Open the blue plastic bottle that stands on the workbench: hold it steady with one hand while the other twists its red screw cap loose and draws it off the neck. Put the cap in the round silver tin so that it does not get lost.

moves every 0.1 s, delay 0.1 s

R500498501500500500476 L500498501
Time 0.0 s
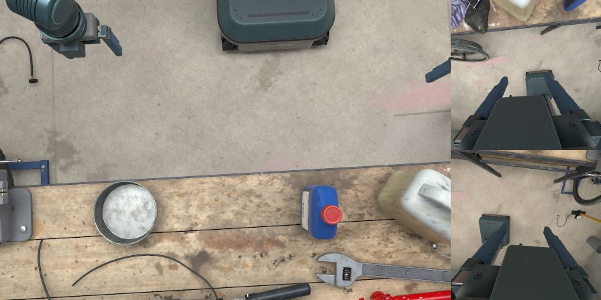C586 R437706313500600500400500495080e449643335 L605706301500600500400500495080e604643326

R504498496498500500500 L499498499499500500500
R508498489496499500500 L497498496498501500500
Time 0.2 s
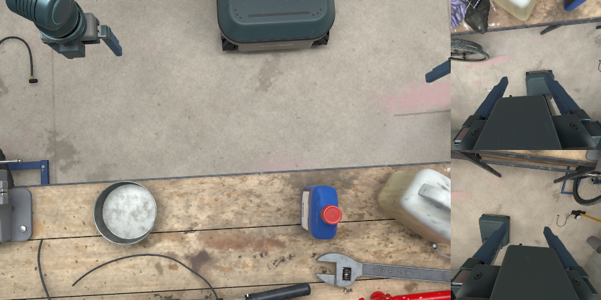C586 R437706313500600500400500495080e448643335 L605706301500600500400500495080e604643326

R518497476492497500500 L492498490496502500500
R530496461486495499500 L486498483493502500500
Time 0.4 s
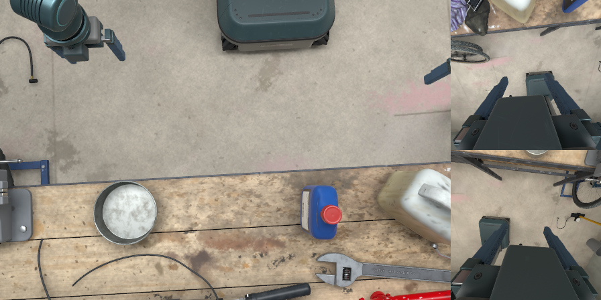C586 R439706310500600496400500494079e450643335 L604706299500600498400500496080e603643326

R538494454483495498500 L483497478491503500500
R541491454483495498500 L482496477491503500500
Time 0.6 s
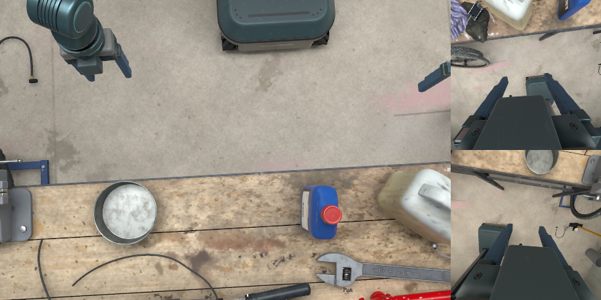C586 R446705300501599485401500490056e454643333 L601705295500600492400500497080e601643326

R542489455483494497500 L482495477490503500500
R544486457483494497500 L482495478490503500500
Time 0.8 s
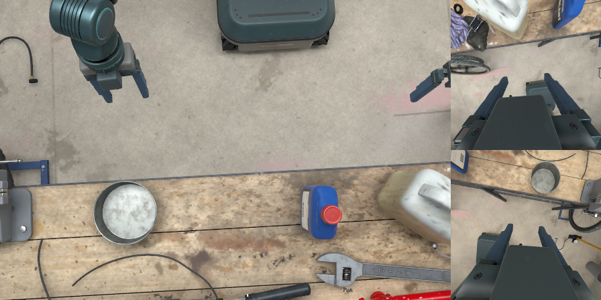C586 R455703290503596474401500486056e461643330 L597705290500599485400500500080e597643324

R545484459483495497500 L480494479491504500500
R547482461483495496500 L480493479491503500500
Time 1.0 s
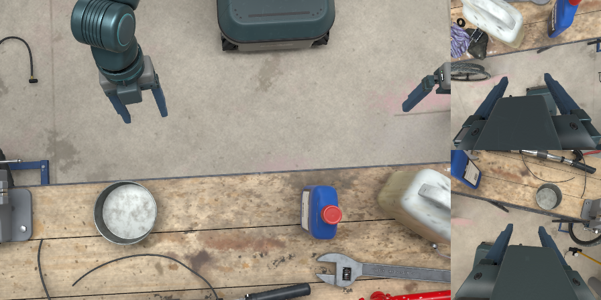C586 R464701280507592462402500482056e467643328 L592704285500598478400500502080e594643324

R548480463483494496500 L480493479490503501500
R549478466483494496500 L479492480490503501500
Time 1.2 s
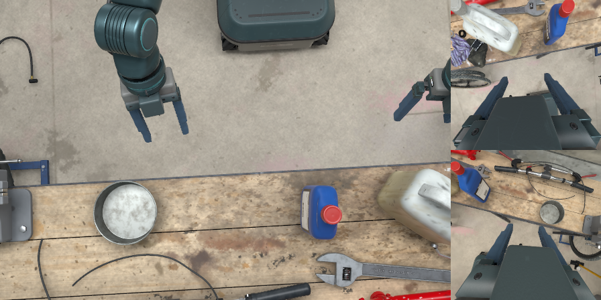C586 R474697271511587452402500478056e473643326 L588703280499596472400500504080e590643323

R550476469483494495500 L479492481491503501500
R550474471483494495500 L478491481491503501500
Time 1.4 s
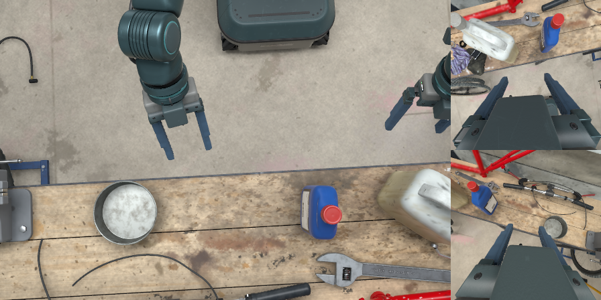C586 R485693264516580442404500474056e480643325 L583702275498594465400500507080e587643323

R551472473483495494500 L478490481490504501500
R552470477484495494500 L477489482490504501500
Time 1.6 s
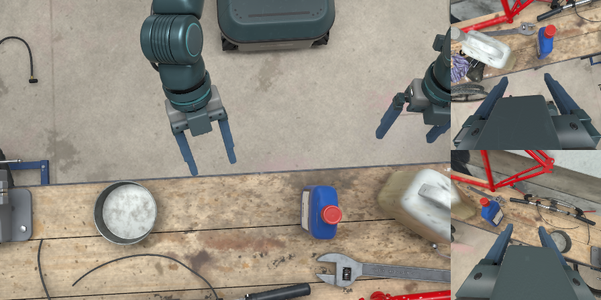C586 R496688257521572434405500469056e486643324 L578700271496591459400500509080e584643322

R552469480484494494500 L476489483491503501500
R552467483484494494500 L476488483491503501500
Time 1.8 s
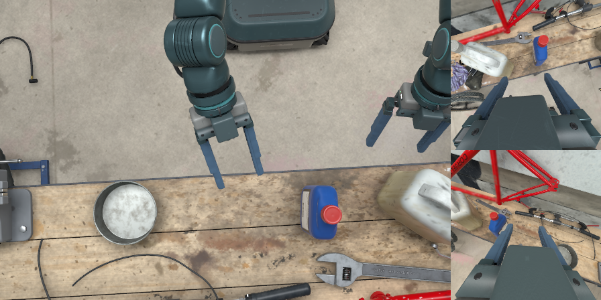C586 R507682252527563427406500466056e492643323 L573698267494588453401500512080e581643322

R553466486484494493500 L475487484490503501500
R553464489484494493500 L475486485490503501500
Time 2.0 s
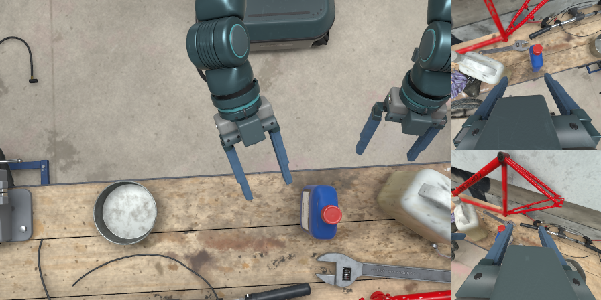C586 R518676248532552421408500462056e499643323 L568696263492585447401500514080e577643321

R553463492484494493500 L475486485490503502500
R553462495484494492500 L474485485491503502500
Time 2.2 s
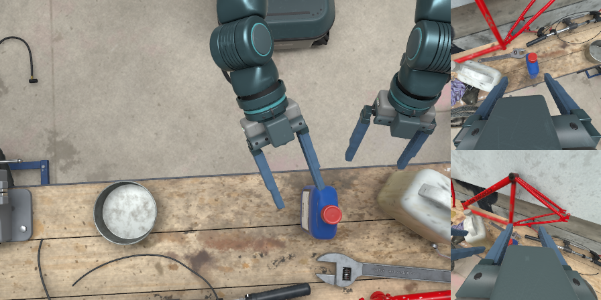C586 R530669245538541417409500458056e505643323 L562694260490581442401500516080e573643321

R544467498487495493500 L479487489492503501500
R529476501491497495500 L485490494495502501500
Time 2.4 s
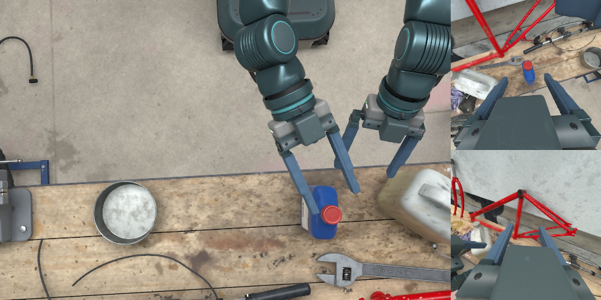C586 R541662244544529415411500454056e512643323 L556691256488577437402500519080e570643321

R515486502495498497500 L492494498497501501500
R505493502 L497496499
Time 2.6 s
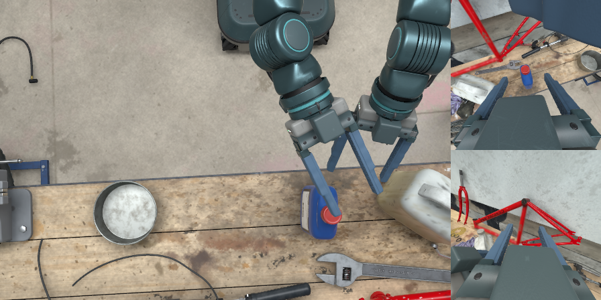C586 R546658244546524414412500453056e516643323 L554690255487574435402500520080e567643321

hold
hold
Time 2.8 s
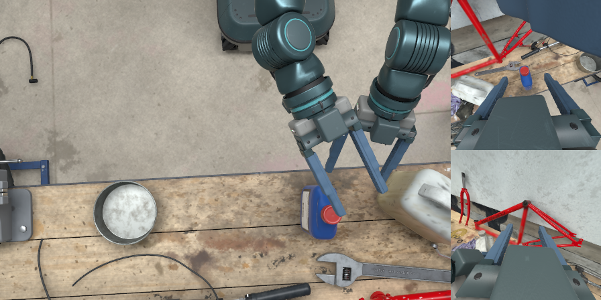C586 R546657244547523414412500452056e517643323 L553689255487574434402500520080e567643321

L501498502
hold
hold
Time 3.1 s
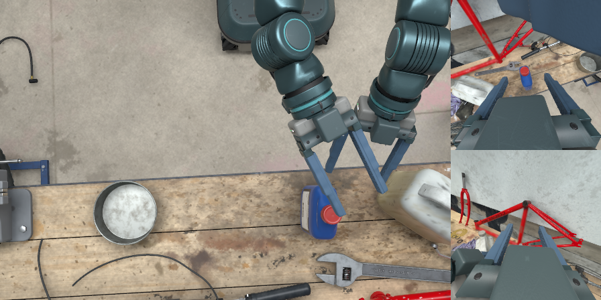C586 R546657244547523414412500452056e516643323 L554689255486574434402500520080e567643321

R500497502
R500497502499500500500
hold
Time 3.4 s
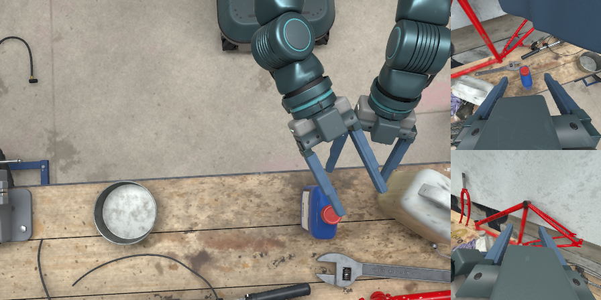C586 R546657244547522414412500452056e516643323 L554689255486574434402500520080e567643321

R501498502
hold
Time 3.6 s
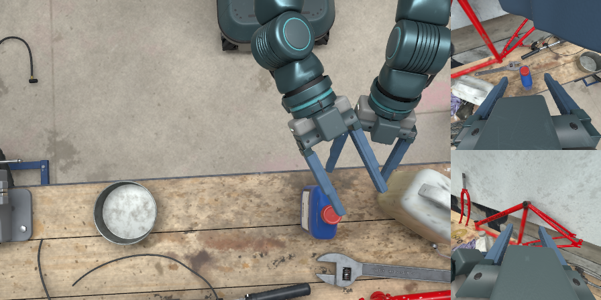C586 R546657244547522414412500452056e516643323 L554689255486574434402500520080e567643321

hold
R500499501 L500499501
R500503501e500505499 L500503501e500505499
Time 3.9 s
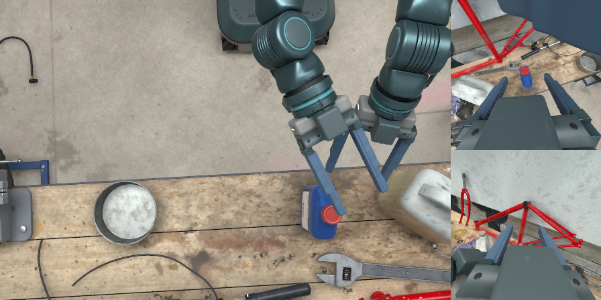C586 R546657244547522414412500452056e517643323 L554689255486574434402500520080e567643321

R500508501e500510499 L500508501e500510499
R500512501e500514500 L500512501e500514500
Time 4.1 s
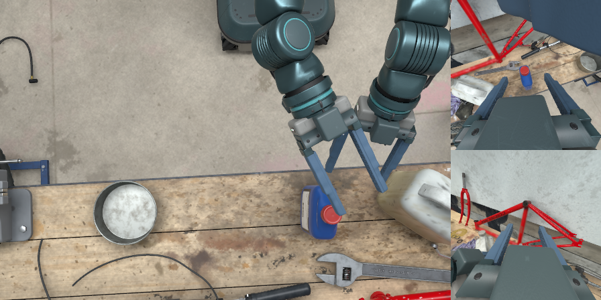C586 R546658244547522414412500452056e517643323 L554691255486574434402500520080e567643321

R500516501e500517500 L500515501e500517499
R500520502e500520499 L500520502e500520499
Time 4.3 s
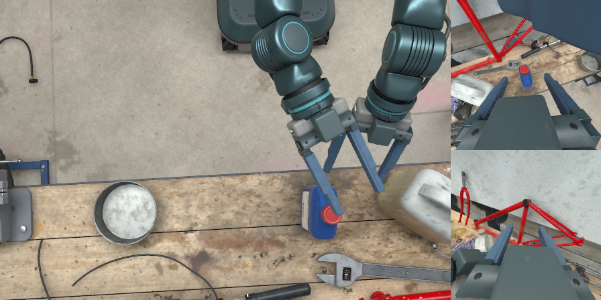C586 R546662244547522414412500452056e516646323 L554694255486574434402500520080e567646321

R500523502e500522499 L500524502e500522497
R500526501e501522498 L500526501e500522495
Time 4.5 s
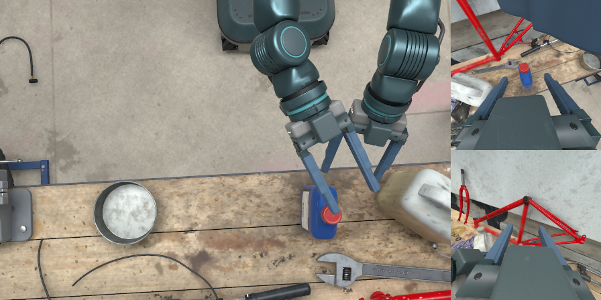C586 R546667244547522414412500452056e516651323 L554699255487574434402500520080e567651321

R500526501e501522498 L500525501e500522496
R500524501e501522499 L500525501e500522497
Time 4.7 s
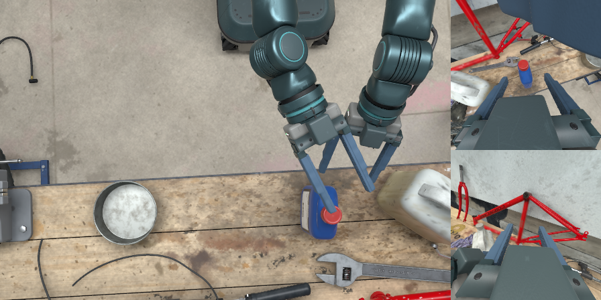C586 R546672244546523415412500452056e516656323 L554705255487575435402500520080e567656320

R500524502e501522499 L500525501e500522498
R500523502e500522499 L500524501e500522498
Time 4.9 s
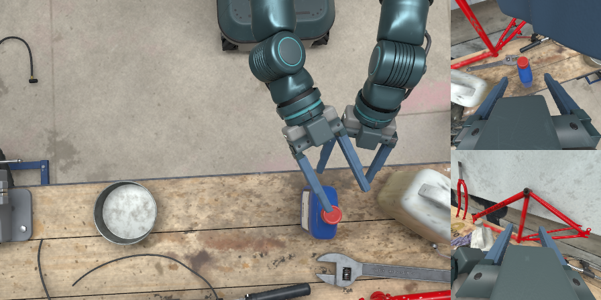C586 R546677244546524415412500452056e517661323 L554710255487575436402500520080e567661320

R501522501e501522499 L501523501e500522499
R501522501e501522499 L501523501e500522499
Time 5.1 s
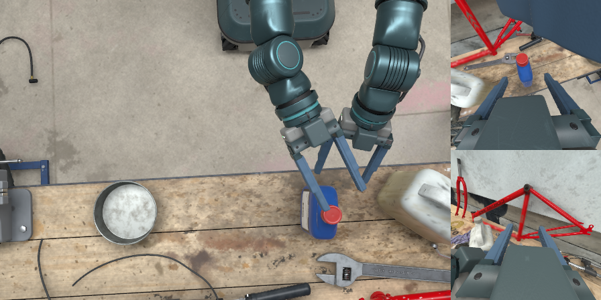C586 R546682245546524415412500452056e516666323 L553715255487575436402500520080e567666320

R500523501e500522499 L500523501e500522499
R500523501e500522499 L500523501e500522499
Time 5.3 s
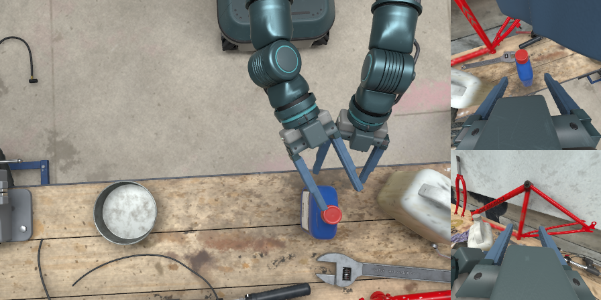C586 R547687244547523415412500452056e517671323 L554720255487575435402500520080e567671320

R500523501e500522499 L500524501e500522499
R500523501e500522499 L500524501e500522499
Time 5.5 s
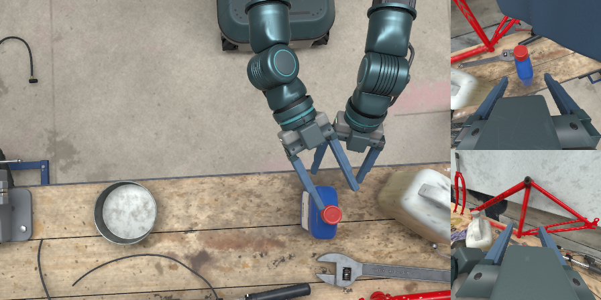C586 R546692244547524415412500452056e517676323 L554725255487575435402500520080e567676320

R500523501e500522500 L500524501e500522499
R500522502e500522500 L500523501e500522499
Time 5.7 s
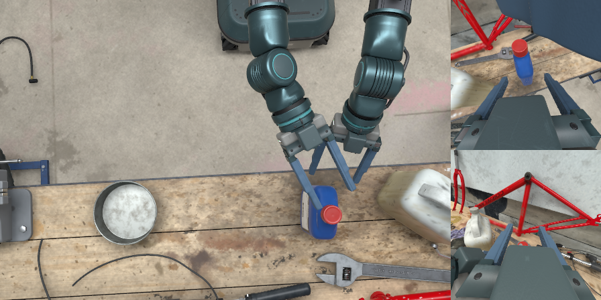C586 R546697244546524415412500452056e517681323 L554730255487575435402500520080e567681320

R500524502e500522500 L500524501e500522499
R500523501e500522499 L500524502e500522499
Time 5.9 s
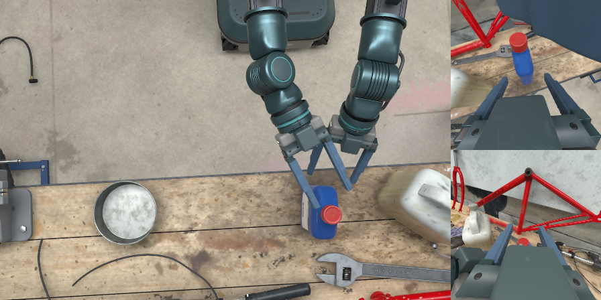C586 R546702245547524415412500452056e517686323 L554735255487575435402500520080e567686320

R500523501e500522499 L500524501e500522499
R500523501e500522499 L500524501e500522499
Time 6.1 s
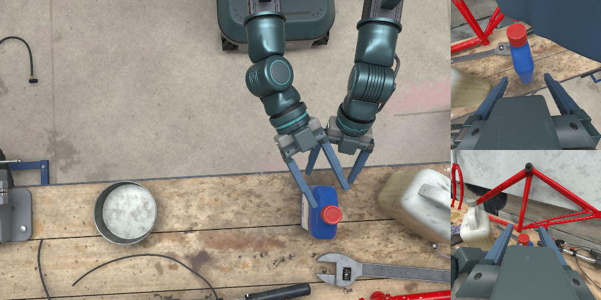C586 R546707244547524415412500452056e517691323 L554740255487575436402500520080e567691320

R500523501e500522499 L501523501e500522499
R500522501e501522499 L501523501e500522499
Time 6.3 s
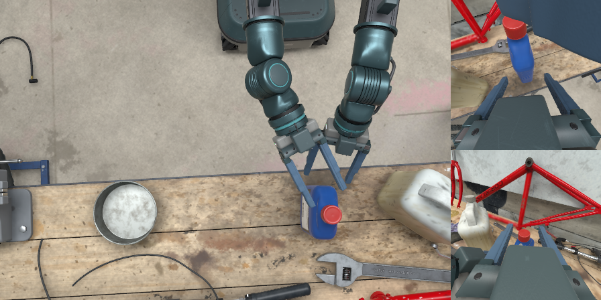C586 R546713244546524415412500452056e516696323 L553745255487575436402500520080e567696320

R500523501e501522499 L500524501e500522499
R500523501e501522499 L500524501e500522498
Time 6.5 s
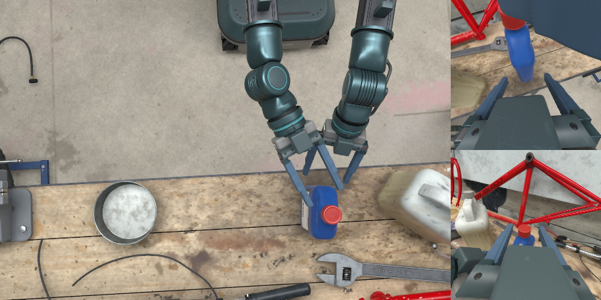C586 R546717244546523415412500452056e516701323 L554750255487575435402500520080e567701320

R501521501e500522500 L500522501e500522500
R501518501e500522500 L500518501e501522502
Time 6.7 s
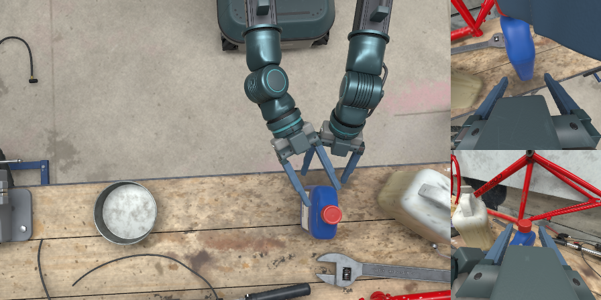C586 R546722244546524415412500452056e517706323 L554755255487575435402500520080e567706320

R500513501e500518500 L500514501e501518502
R500508501e500511500 L500508501e500511500
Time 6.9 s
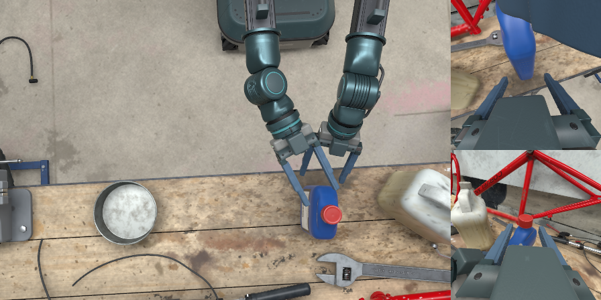C586 R547726244547522414412500452056e517711323 L554759255486574434402500520080e567711321

L500502501
R500499502
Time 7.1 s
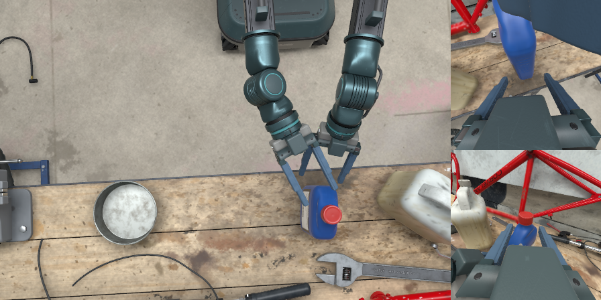C586 R546728244547522414412500452056e516714323 L554761255486574434402500520080e567714321

hold
hold
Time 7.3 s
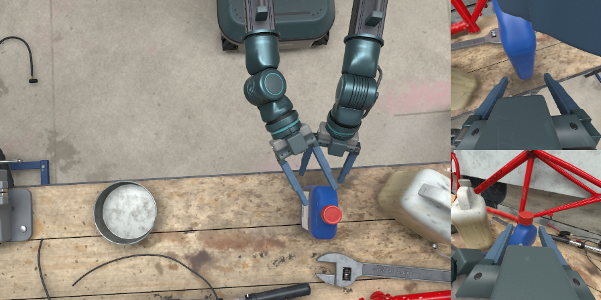C586 R546728245547522414412500452056e516714323 L554761255487574434402500520080e567714321

R500498500
R502498498 L500498498
R504498494 L500498494
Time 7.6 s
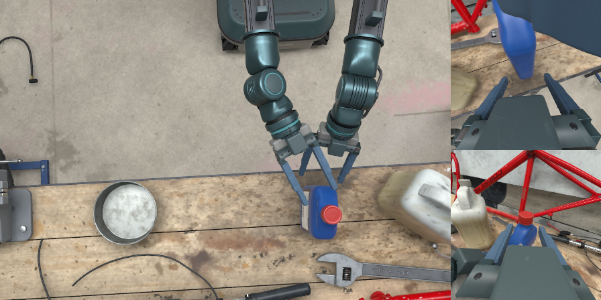C586 R546728244547522414412500452056e516714323 L554761255487574434402500520080e567714321

R509497488 L500498487499501500500
R512496483499501499500 L499498481
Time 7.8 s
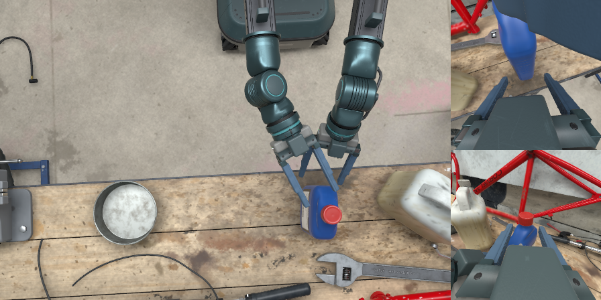C586 R547728243547522414412500452056e517714322 L553760254486574434402500520080e567714320

R514497480 L498498479499501500500
R513498480499501500500 L497498481
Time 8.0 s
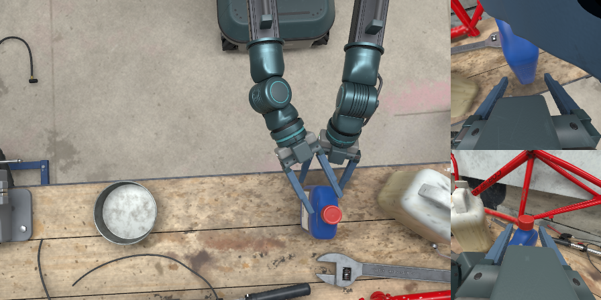C586 R550728239546521414412500453056e519714318 L553760249486574434402500521080e567714316

R508498485 L497498486
R505498492 L498498492
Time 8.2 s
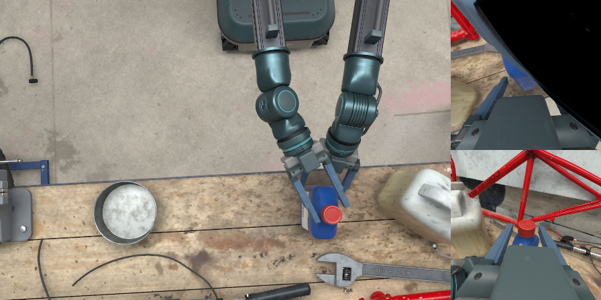C586 R552728234546521414412500453056e522714314 L553760245486574434402500521080e566714311

L499498497
R501498500
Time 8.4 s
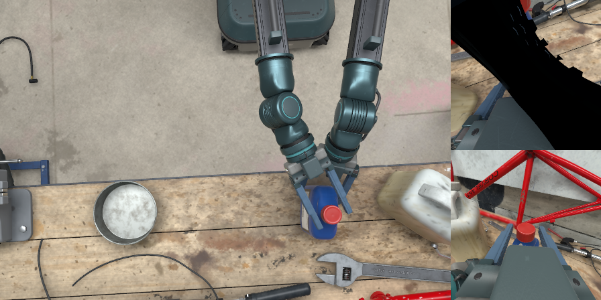C586 R553728232545521413411500453056e523714312 L552760243486574434402500521080e566714309

L500498501
R500498501
hold
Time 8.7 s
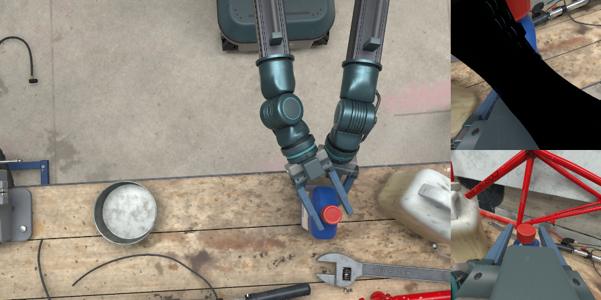C586 R554727232545521413412500453056e523714311 L552760242486574434402500521080e566714309

hold
R500498501500500500460 L500498501500500500460
R500498501500500500460 L500498501500500500460
R500498501500500500460 L500498501500500500460
L500498501500500500460
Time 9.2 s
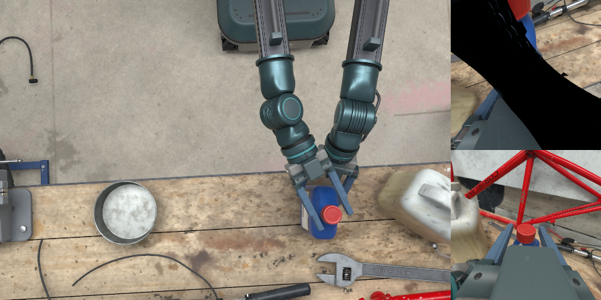C586 R554728232545521413412500453056e523714311 L552760242486574434402500521076e566714309

R501498502500500500460 L500498501500500500460
R502498502500500500490 L499498501500500500490
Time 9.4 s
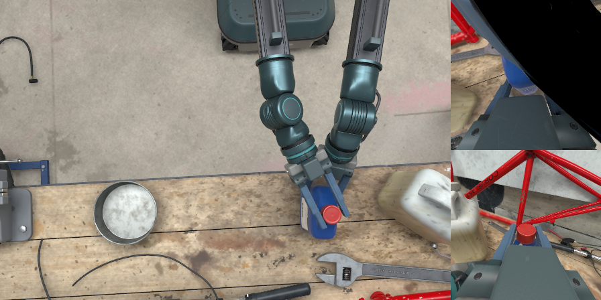C586 R553727232545521413411500454039e523714311 L552760242486574434402500521058e566714309

R502498502500498500490 L499498501500500500490
R502498502500494500490 L499498501500500500490
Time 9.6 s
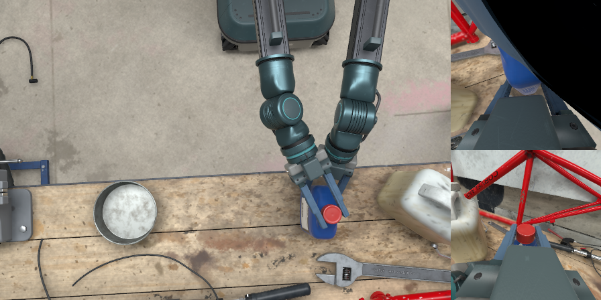C586 R553727232545521413411500454038e523714311 L552760243486574434402500521058e566714309

R502499502500487500500
R503498503500477500500
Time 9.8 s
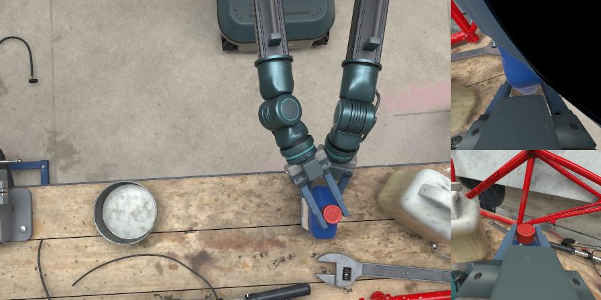C586 R554727232548521415413500451038e522714311 L552760242487574434402500520057e566714309

R503498504500472500500
R503498504500470500500
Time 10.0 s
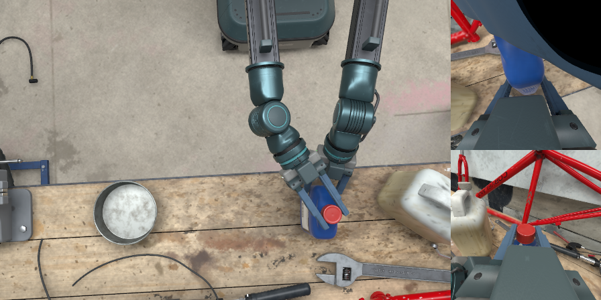C586 R554727232560521423421500439038e516714306 L552760243487574434402500520058e565714309

R504498504500470500500
R504499504500471500500
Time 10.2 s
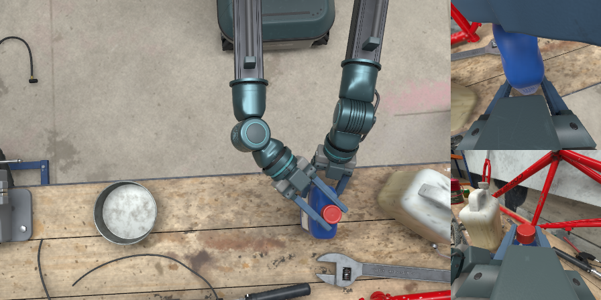C586 R555727233575521437436500423038e509714297 L552760243487574434402500520058e565714309

R503499504500471500500
R503499504499471500500
